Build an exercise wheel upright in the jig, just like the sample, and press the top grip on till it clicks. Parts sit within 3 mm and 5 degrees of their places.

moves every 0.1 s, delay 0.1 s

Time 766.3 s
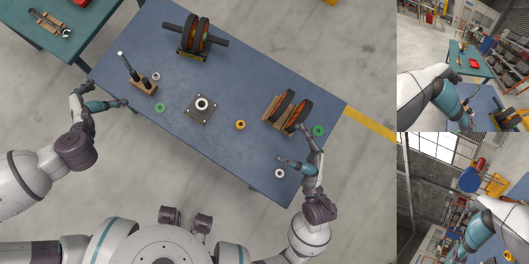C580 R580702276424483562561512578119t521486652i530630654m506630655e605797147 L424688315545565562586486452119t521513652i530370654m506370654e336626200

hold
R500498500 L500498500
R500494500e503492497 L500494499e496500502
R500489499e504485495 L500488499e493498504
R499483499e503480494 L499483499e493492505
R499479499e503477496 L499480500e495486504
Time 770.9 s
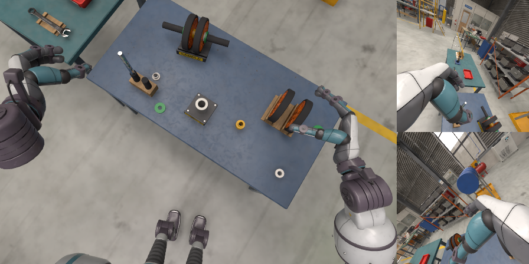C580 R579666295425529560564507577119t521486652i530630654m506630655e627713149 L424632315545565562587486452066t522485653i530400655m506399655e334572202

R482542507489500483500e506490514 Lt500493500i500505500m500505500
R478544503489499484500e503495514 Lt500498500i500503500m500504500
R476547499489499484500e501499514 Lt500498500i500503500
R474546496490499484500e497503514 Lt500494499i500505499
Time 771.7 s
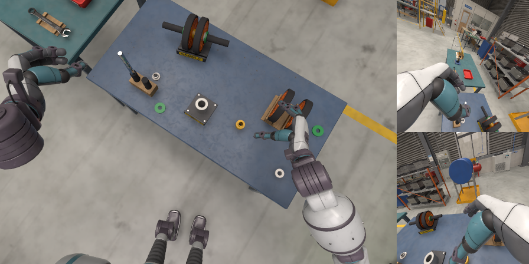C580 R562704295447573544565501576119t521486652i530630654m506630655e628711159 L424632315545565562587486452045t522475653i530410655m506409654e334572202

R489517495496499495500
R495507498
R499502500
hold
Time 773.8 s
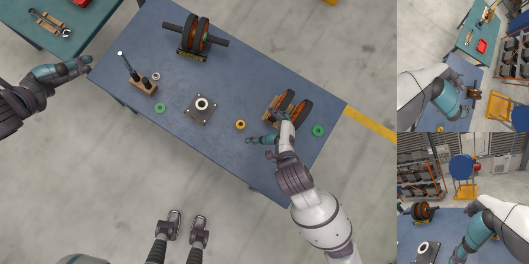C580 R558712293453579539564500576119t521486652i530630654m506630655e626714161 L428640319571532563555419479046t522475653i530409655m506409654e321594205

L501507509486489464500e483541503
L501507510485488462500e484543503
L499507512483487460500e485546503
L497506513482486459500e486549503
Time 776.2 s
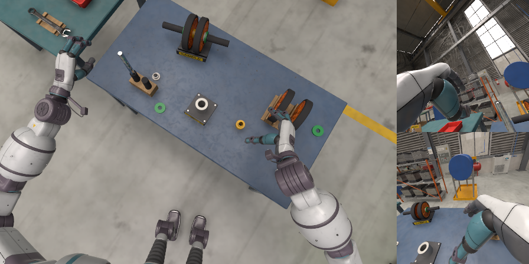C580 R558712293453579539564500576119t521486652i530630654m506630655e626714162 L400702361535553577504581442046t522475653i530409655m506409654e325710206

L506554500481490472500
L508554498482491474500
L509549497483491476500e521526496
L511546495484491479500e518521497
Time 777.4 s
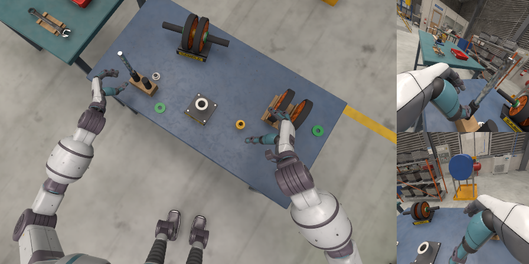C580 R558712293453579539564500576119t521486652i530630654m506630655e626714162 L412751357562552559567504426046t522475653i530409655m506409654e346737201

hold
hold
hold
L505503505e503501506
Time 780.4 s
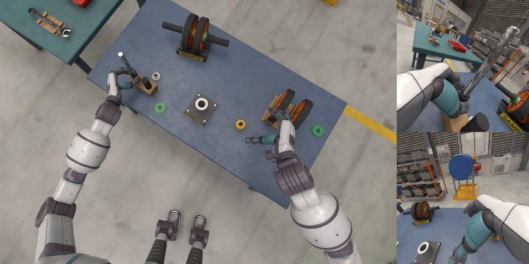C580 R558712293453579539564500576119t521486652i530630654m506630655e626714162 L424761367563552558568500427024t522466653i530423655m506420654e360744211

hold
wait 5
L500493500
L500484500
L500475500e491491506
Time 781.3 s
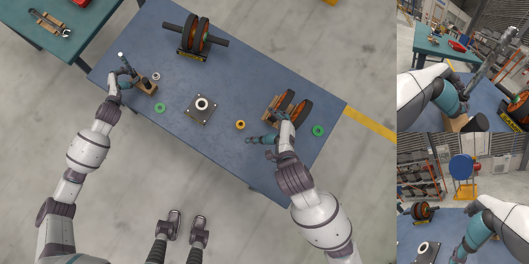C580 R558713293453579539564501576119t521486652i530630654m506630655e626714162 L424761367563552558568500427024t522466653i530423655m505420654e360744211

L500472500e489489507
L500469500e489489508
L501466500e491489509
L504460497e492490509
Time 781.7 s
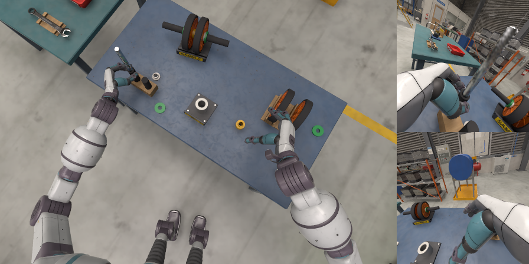C580 R558712293453579539564500576119t521486652i530630654m506630655e626714162 L424750367563551558568500427024t522466653i530423655m505420654e356740214

L510453493500499500500e496492510
L518453487500497500500e502497511
L526454482500496500500
L534467476500496500500
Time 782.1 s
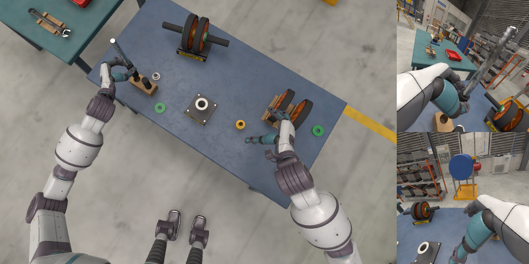C580 R558712293453579539564500576119t521486652i530630654m506630655e626714162 L428732364562551560569500428024t522466653i530423655m505420654e355737218

L540480472500496501500e527516503
L543494469499496501500e531520499
L544500469500495500500e534521496
L543508469500496500500e535523493
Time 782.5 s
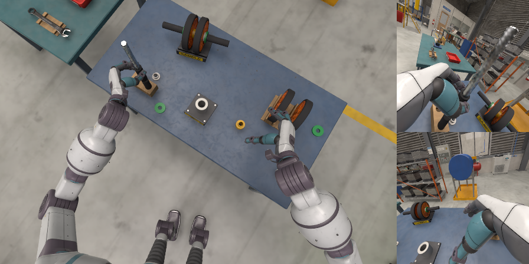C580 R558712293453579539564500576119t521486652i530630654m506630655e626714162 L442723353558552563574501432024t522466653i530423655m505421654e364743219

L542509470500496500500e536522491
L541512471499496500500e536521490
L541512472500496500500e536518490
L540514472500496500500e535518488
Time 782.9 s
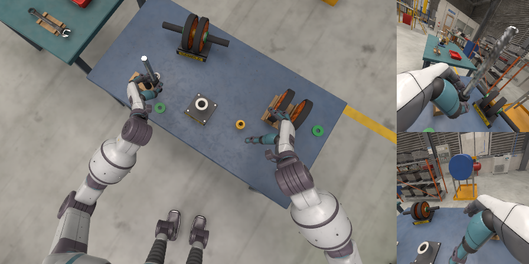C580 R558712293453579539564500576119t521486652i530630654m506630655e626714162 L459726342553552566578500437024t522466653i530423655m505421654e379752216

L539514472500496500500e535517487
L537515472500496500500e534515486
L536515473499496501500e533513486
L535515475499497500500e531511486
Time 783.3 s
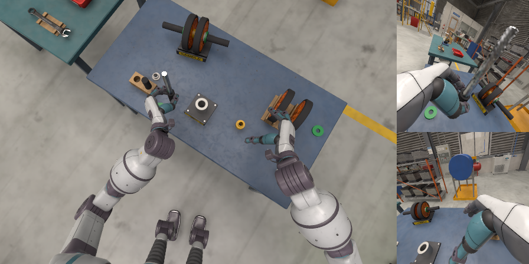C580 R558712293453579539564500576119t521486652i530630654m506630655e626714162 L474732330549552569581500442024t522466653i530423655m505421654e393759210

L533512477500497500500e529509487
L525511482e521507489
L517506488500499500500e515505493
L507504494e507502497
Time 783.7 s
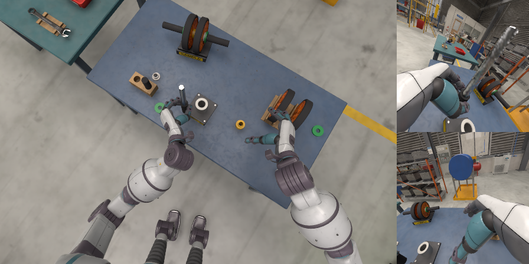C580 R558713293453579539564501576119t521486652i530630654m506630655e626714161 L487737321546553571584501446024t522466653i530423655m505421654e404763205

hold
hold
L500499500
L501499501
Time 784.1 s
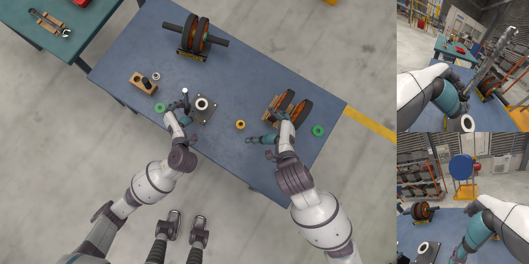C580 R558712293453579539564500576119t521486652i530630654m506630655e626714162 L489738320546553571584500446024t522466653i530423655m505421654e406763204

L506500504
L512501509
L520501515e514496519
L524501519500500499500e509491532
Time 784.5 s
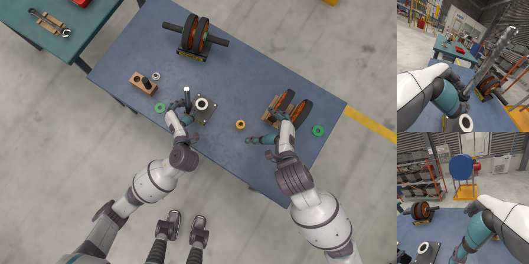C580 R558712293453579539564500576119t521486652i530630654m506630655e626714162 L491739322546553571584500446024t522466653i530423655m505421654e408763205

L525501520e506488537
L524503519e503486537
L518506514e503490526
L510510508e502496511
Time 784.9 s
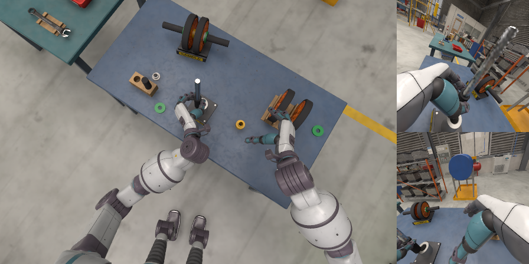C580 R558713293453579539564500576119t521486652i530630654m506630655e626714162 L501740330546553571584500446024t522466653i530423655m505421654e411759219

L504512502e501501499
L501509500e499501497
L500509499e498501497
L500509499e498501497
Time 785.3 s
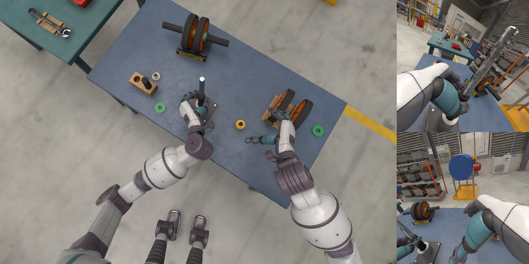C580 R558712293453579539564500576119t521486652i530630654m506630655e626714162 L504744332546553571584499446024t522466653i530423655m505421654e412758221

L500505500
hold
hold
hold
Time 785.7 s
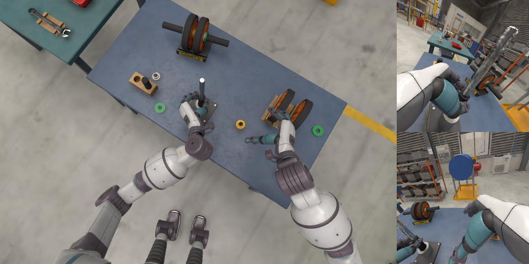C580 R558712293453579539564500576119t521486652i530630654m506630655e626714162 L504746332546553571584499446024t522466653i530423655m505421654e411758220

L499505500
L499511500
L500519499
L500521499e497502494
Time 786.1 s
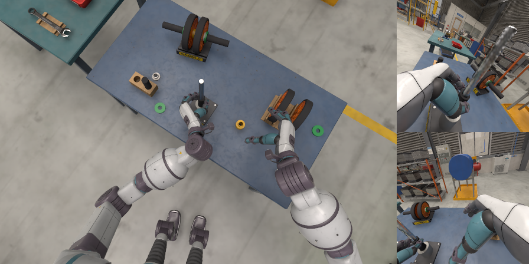C580 R558713293453579539564501576119t521486652i530630654m506630655e626714161 L504749332546553571584499446024t522466653i530423655m505421654e411759220

L500521499e496502495
L499518500e497501496
L500514500500500499500e498501496
L500509499
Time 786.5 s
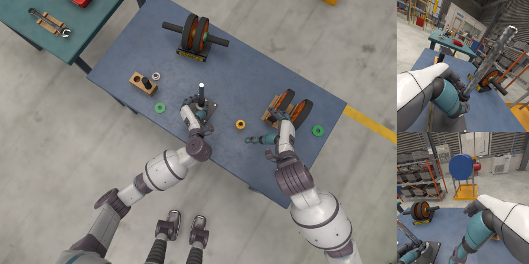C580 R558712293453579539564500576119t521486652i530630654m506630655e626714162 L504758332546553571584499446024t522466653i530423655m505421654e410760217

L500505499
hold
hold
Lt501477494i499516495m501508498
Lt500492498i500505498m500503499
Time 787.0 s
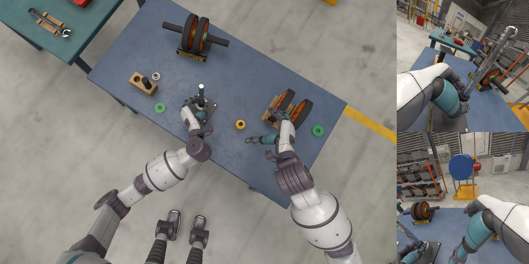C580 R558712293453579539564500576119t521486652i530630654m506630655e626714161 L504760332547552571584498446024t522466653i530423655m505421654e410760216

Lt500501500i500499500m500500499
Lm500499500
Lt501500500i500499500m500499500
Lt501500500i500499500m500499500
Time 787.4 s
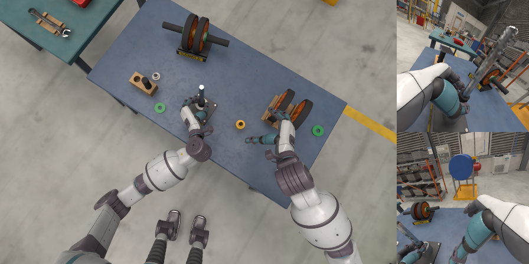C580 R558712293453579539564500576119t521486652i530630654m506630655e626714161 L504760332547552571584498446028t521469653i530422655m505419654e410760216

L500500500t501502500i500497500m500497500
Lt500506500i500491500m500493500
Lt500507500i500490500m500493500
Lt499504500i500493500
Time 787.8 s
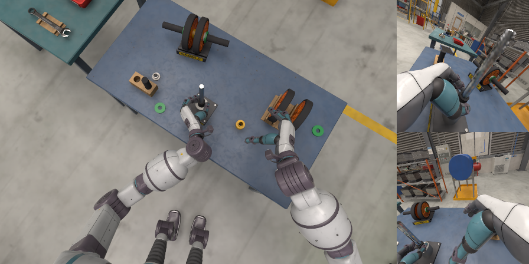C580 R558712293453579539564500576119t521486652i530630654m506630655e626714161 L504760332547552571584498446034t522471653i530418655m505416655e410760216

Lt499500500
Lt500498500
hold
Lt500499500
hold
Lm501500500
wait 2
L499499499
L495497493
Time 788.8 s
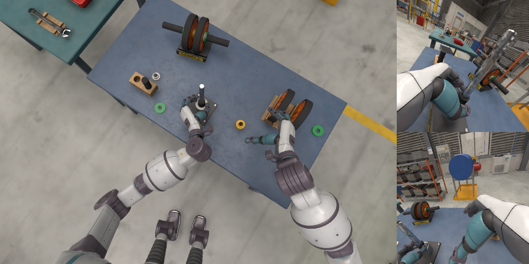C580 R558712293453579539564500576119t521486652i530630654m506630655e626714161 L504760332547552571584498446042t521473653i530411655m506411654e410760216

L491494486
L485489478e484502488
L482483472e480502487
L481477470e480501487
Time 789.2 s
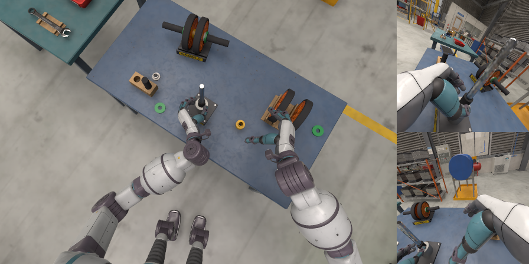C580 R558713293453579539564501577119t521486652i530630654m506630655e626714161 L501757327547552571584498446042t521473653i530411655m506411654e406761213

L482474472e484501488
L487477480e489500493
L491485487e493500496
L496493494e497500498
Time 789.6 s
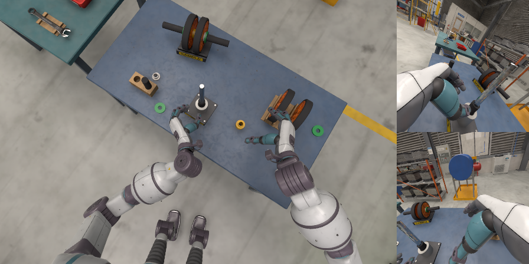C580 R558712293453579539564500577119t521486652i530630654m506630655e626714162 L493748315547552571584498446042t521473653i530411655m506411654e399761208

R500500500
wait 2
L500499500
Lt500504501i499494501m500505497
Lt500516502i497481502m500521484
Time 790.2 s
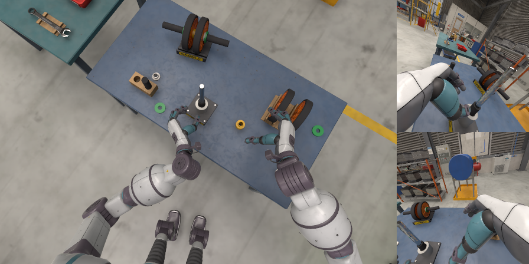C580 R558712293453579539564500576119t521486652i530630654m506630655e626714161 L492746314547552571584499446042t521473653i530411655m506411654e398761208

Lt500530501i494472501m501532463
Lt500534498i493467497m502528452
Lt500526497m502513462
Lm501503476
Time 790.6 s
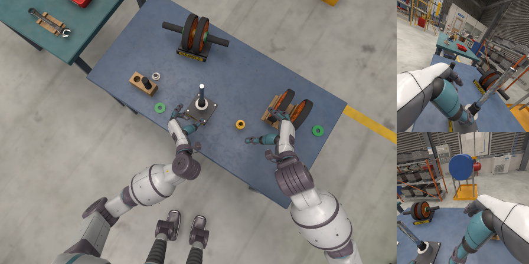C580 R558712293453579539564500576119t521486652i530630654m506630655e626714161 L492746314547552571584499446068t521500655i524382656m507443618e398761208

Lm501500489
Lm500500494
hold
L497502501499500501500t500497501i499509502
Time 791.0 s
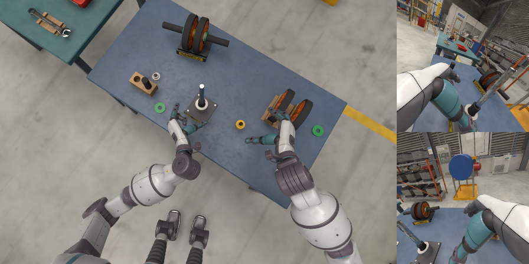C580 R558712293453579539564500576119t521486652i530630654m506630655e626714161 L492746314547552571584499446085t521514652i522371653m509446594e398761208

L491506502498500502500t500494502i499512502
L483512504497501503500t500491501i499514501
L473518507495502504500t500489501i500512500e473493500
L465523509492503506500t500489500i500510500e465489502
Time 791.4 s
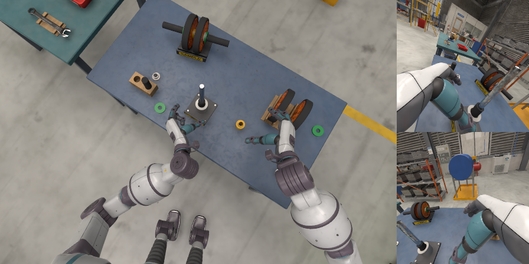C580 R558712293453579539564501576119t521486652i530630654m506630655e626714161 L489748315546555570584499446073t521508653i521383655m508446593e395760207

L459527510491503507500t500490500i500510498e462487501
L457529511490504507500t500490499i501510492e461486500
L456531511490504507500t500490499i502510487e462485501
L456529511490503508500t500491496i501504492e464483502
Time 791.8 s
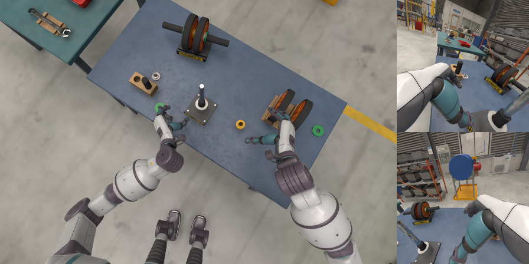C580 R558713293453579539564501576119t521486652i530630654m506630655e626714161 L474760318543567561581500442053t522495653i522398652m508446593e380756207

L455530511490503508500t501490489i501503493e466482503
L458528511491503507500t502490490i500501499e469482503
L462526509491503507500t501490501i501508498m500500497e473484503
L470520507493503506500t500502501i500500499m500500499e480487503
